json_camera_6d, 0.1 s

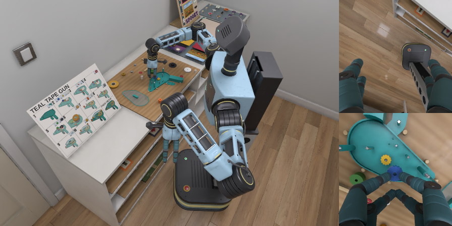R -112 -246 1550, -6 66 75, -3 75 -66, 12, tips 18 -15 130, 19 13 130, -19 6 130, -19 -6 130. L 3 122 918, -5 66 75, 2 -75 66, 112, tips 19 66 131, 19 -66 131, -19 -66 131, -19 66 131. Base. Camera 1064, 6 -66 -75
{"right": {"position": [-0.112, -0.246, 1.550], "rotation": [0.998, 0.063, 0.025, -0.030, 0.747, -0.665], "gripper": 0.012, "thumb": [0.018, -0.015, 0.130], "index": [0.019, 0.013, 0.130], "middle": [-0.019, 0.006, 0.130], "ring": [-0.019, -0.006, 0.130]}, "left": {"position": [0.003, 0.122, 0.918], "rotation": [-0.998, -0.049, -0.030, 0.016, -0.747, 0.664], "gripper": 0.112, "thumb": [0.019, 0.066, 0.131], "index": [0.019, -0.066, 0.131], "middle": [-0.019, -0.066, 0.131], "ring": [-0.019, 0.066, 0.131]}, "base": [0.000, 0.000, 0.000]}

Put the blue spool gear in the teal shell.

{"right": {"position": [-0.112, -0.242, 1.555], "rotation": [0.998, 0.063, 0.025, -0.030, 0.747, -0.665], "gripper": 0.000, "thumb": [0.018, -0.007, 0.127], "index": [0.019, 0.001, 0.125], "middle": [-0.019, -0.008, 0.123], "ring": [-0.019, 0.008, 0.124]}, "left": {"position": [0.003, 0.122, 0.918], "rotation": [-0.998, -0.048, -0.030, 0.016, -0.747, 0.664], "gripper": 0.112, "thumb": [0.019, 0.066, 0.131], "index": [0.019, -0.066, 0.131], "middle": [-0.019, -0.066, 0.131], "ring": [-0.019, 0.066, 0.131]}, "base": [0.000, 0.000, 0.000]}
